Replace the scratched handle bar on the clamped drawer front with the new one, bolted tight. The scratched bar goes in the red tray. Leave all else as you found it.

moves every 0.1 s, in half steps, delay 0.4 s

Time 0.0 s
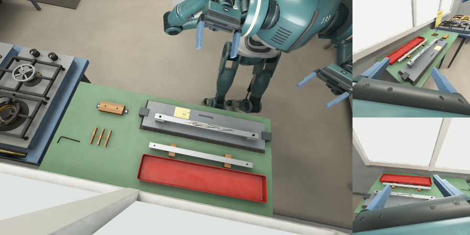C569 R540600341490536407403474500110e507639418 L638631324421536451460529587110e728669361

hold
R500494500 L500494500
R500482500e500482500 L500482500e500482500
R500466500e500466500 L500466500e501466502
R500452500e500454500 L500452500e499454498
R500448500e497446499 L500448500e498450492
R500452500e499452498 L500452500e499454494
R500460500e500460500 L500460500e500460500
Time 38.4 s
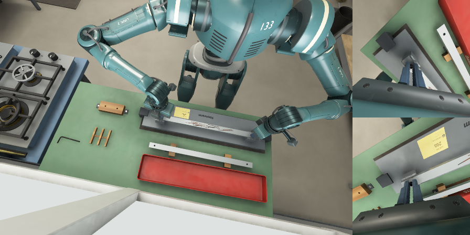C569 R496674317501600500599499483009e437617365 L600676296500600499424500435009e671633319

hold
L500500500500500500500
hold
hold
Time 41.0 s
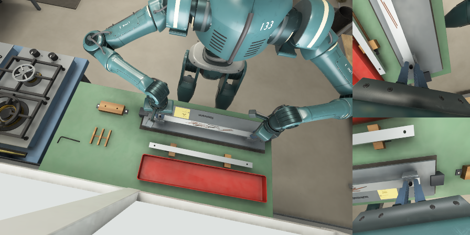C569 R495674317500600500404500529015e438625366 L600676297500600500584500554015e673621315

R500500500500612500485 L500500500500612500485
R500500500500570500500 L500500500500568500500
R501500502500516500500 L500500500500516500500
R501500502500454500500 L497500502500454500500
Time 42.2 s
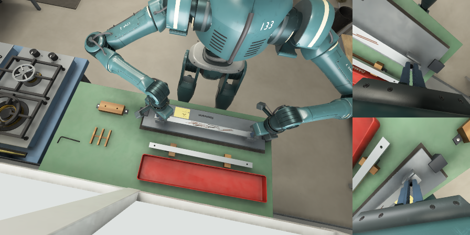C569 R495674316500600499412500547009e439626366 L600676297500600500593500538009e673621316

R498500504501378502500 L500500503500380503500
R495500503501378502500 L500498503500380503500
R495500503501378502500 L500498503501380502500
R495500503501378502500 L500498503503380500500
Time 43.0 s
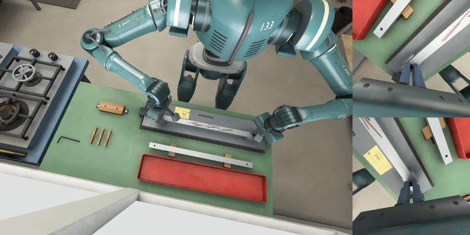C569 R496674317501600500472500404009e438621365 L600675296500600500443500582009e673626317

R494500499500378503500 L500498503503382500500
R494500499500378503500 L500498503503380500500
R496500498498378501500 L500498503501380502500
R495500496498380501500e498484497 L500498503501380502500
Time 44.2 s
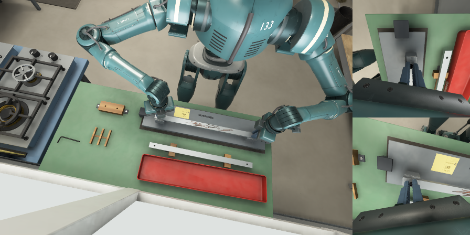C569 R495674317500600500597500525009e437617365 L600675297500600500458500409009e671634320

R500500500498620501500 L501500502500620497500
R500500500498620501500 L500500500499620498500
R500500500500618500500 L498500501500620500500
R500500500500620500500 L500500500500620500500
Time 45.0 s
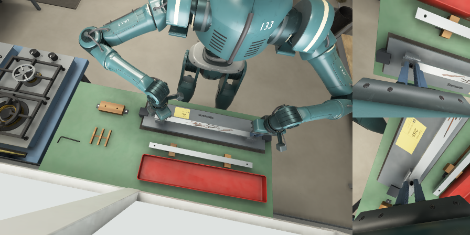C569 R495674317500600500535500406015e437620365 L600675297500600500406500533015e672628318

R500500500500620500500 L500500500500620500500
R500500500498620501500 L500500500499620498500
R500500500498620501500 L500500500499620498500
R500500500500618500500 L499500498500620500500
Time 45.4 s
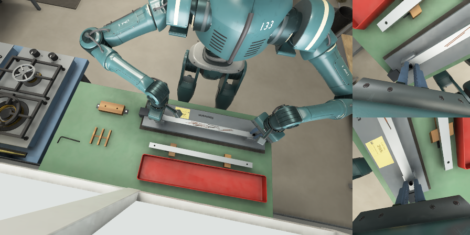C569 R495674317500600500450500414015e437621365 L600675297500600500467500594015e673625317

R500500500500620500500 L500500500500620500500
R500500500500620500500 L500500500500620500500e502484496
R500500500500620500500 L500500500499620498500
R500500500500620500500 L500500500499620498500
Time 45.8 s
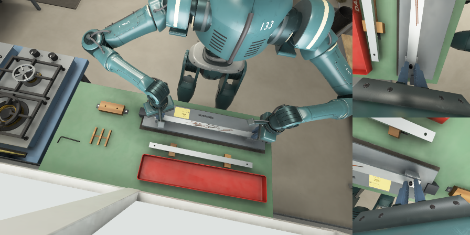C569 R495674317500600500401500484015e438624366 L600676297500600500553500585015e673623316

R500500500500618500500 L500500500500618500500
R500500500500618500500e501506502 L500500500500620500500
R500500500500612500485 L500500500499612498486
R500500500500570500500 L500498500499570498500
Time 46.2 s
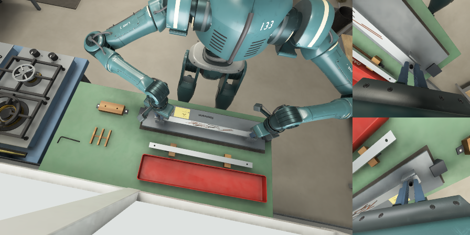C569 R495674317500600500426500567015e439626367 L600676297500600500599500512015e673620315

R500500500500516500500 L500500500500516500500
R501500502500454500500 L497500502501454502500
R500500500500408500500 L498500501501406502500
R501500502500386500500 L498500501501384502500e498504501
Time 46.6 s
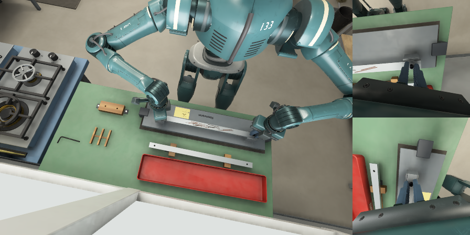C569 R495674317500600500490500600009e439628367 L601676297500600500582500443010e673619315

R500500503500380500500 L498498501501380502500
R500500503500380500500 L498498501501380502500
R500500503501378502500 L498498501501380502500
R500500503501380502500 L498498501500380500500
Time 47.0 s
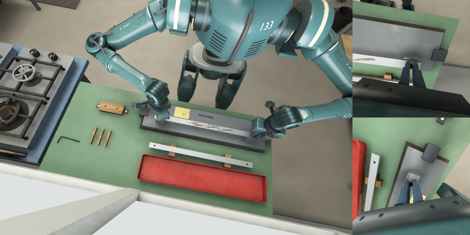C569 R495674317500600499440501580009e439626367 L600675297500600500600500494009e673620315

R498500504500380500500 L498498501500380500500
R498500504500380500500 L498498501501380502500
R497500502501380502500 L501498502500380503500
R497500502501380502500 L501498502500380500500
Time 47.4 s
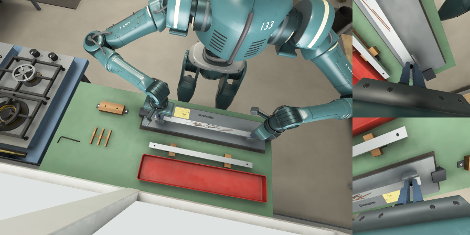C569 R496674317500600499400500502009e438624366 L600675297500600500567500574009e673622316

R497500502501380502500e495482496 L501498502500380500500
R494500502501380502500 L500498503501380502500
R496500501501380502500 L500498503501380502500e500508503
R496500501501382502500 L500498503503380500500
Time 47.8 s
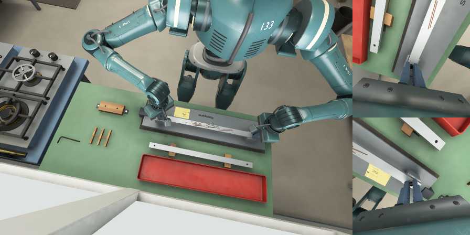C569 R496674317501600499435500424009e438623366 L600675297500600500484500599009e673625317

R496500501500382500500 L500500503503380500500
R497500500500380500500 L500502503501380502500
R497500500498380501500 L500500503501382502500
R497498500498380501500 L500500503503380500500
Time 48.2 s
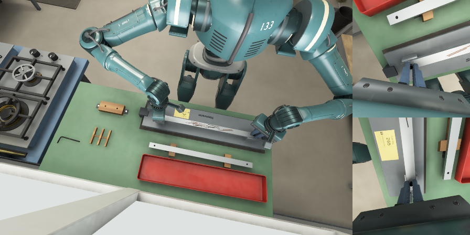C569 R496674317500600500519500402009e437620365 L600675296500600500413500550009e672627317

R497498500500380500500 L500500503503380500500
R497500500500380500500 L500500503501380502500
R497500500500390500500 L500500503501390502500
R499496498498430501500 L500498503502430499500
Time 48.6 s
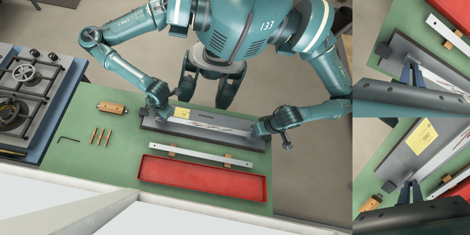C569 R496674317500600500588500453009e437618365 L600675296500600500407500464009e672631319

R499494498 L498494501502474499500
R499494498500496500500
L500498500
hold
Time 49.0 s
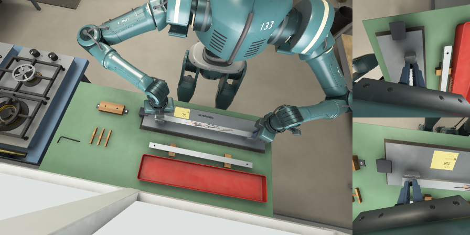C569 R495674317500600500597500525009e437617365 L600675297500600500456500410009e671634320

hold
R500492500 L500488500
R500484500500504500500 L499476498500508500500
R499480491500520500500 L496478488500542500500
R495482479500540500500 L494488475500578500500
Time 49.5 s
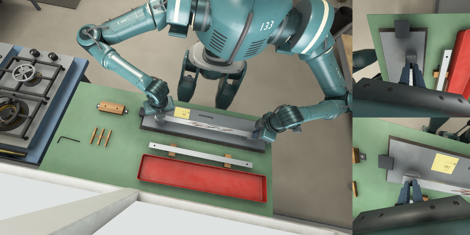C569 R495673317500600500596500527009e437617365 L600674297500600500457500410009e670634320

R494490467500560500500e506496481 L493496466500600500500
R492500461500576500500 L493500463499608498500e492478481
R492504457500582500500 L495502465497610500500
R492504457500584500500 L493504466498610501500
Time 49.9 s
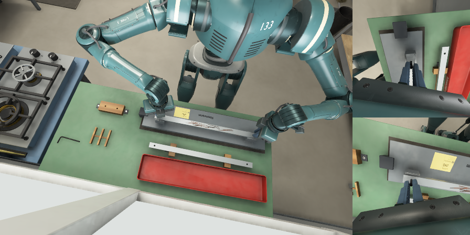C569 R495670316500600500599500517009e437616363 L600670295500600500439500421009e669632317

R492504457498584501500 L492504464500610500500
R490506458498584501500 L492502464499610498500
R490506458500582500500 L493504466497610500500
R492508457500580500500 L493504466498610501500
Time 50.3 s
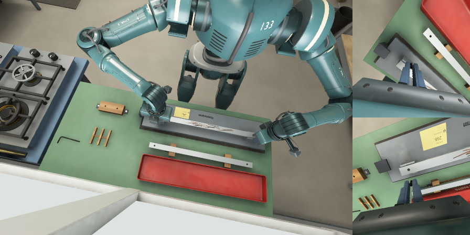C569 R493669307500600500592500462009e439617359 L598671287500600500401500488009e668628314

R490516458500570500500 L493506463500610500500
R487526460500554500500 L492510461499606498500
R487532465498532501500 L494526460497582500500
R489536471498512501500 L497540461498554501500
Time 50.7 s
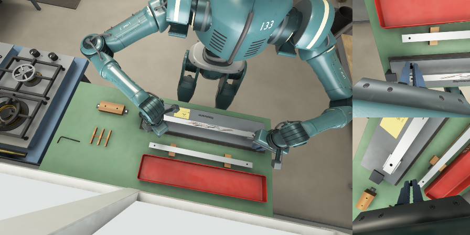C569 R491670298500600500553500415009e442619354 L597672280500600500423500564009e665625310

R492534479 L501544467500528500500
R492526486 L502538474
R496514491 L499522488
L500506497
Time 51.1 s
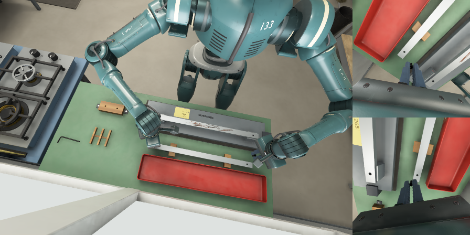C569 R489676289500600500521500402009e445622350 L595676271500600500480500598009e661625308

hold
hold
L500500500
hold
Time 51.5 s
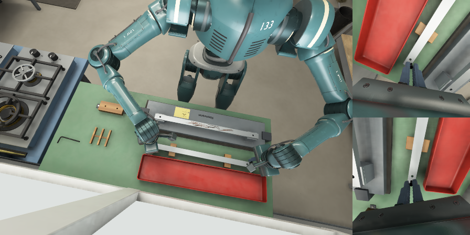C569 R488681286500600500521500402009e446624349 L595682267500600500488500599009e659627307

hold
R503500500 L499500498
R506500498 L495500496
R510504498 L494502495
R509506496 L494506495
R506508498 L495508496
R503508500 L496510498
R501508502500504500500 L499508498500504500500
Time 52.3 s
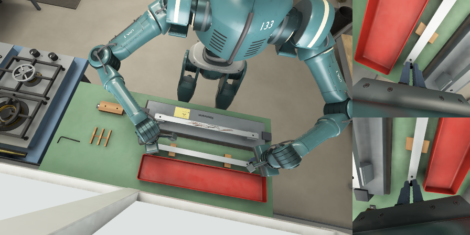C569 R489681286500600500521500402009e447624349 L595682267500600500488500599009e659627307

R502508499500510500500 L500508500500510500500
R502506499500510500500 L500506500500510500500
R500506500500498500500 L500506500500498500500
R498506501500486500500 L500506500500486500500
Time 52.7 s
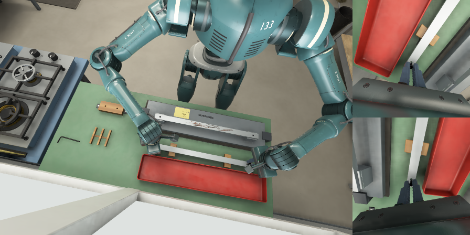C569 R490682286500600500521500402009e447625348 L594684266500600500488500599009e658628306

R498508501500482500500 L500506500500482500500
R500508500500488500500 L500508500500488500500
R500508500500502500500 L501510502500502500500
R500510500500510500500 L501510502500510500500
